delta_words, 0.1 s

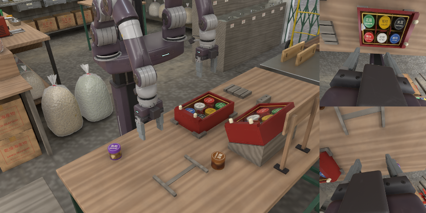R -71 588 790, 0 100 0, -77 0 -64, 74. L 182 518 1128, -1 100 -1, -84 -1 -54, 74. Base. Camera 731, -3 52 85, 100 7 0

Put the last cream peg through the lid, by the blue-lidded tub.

done
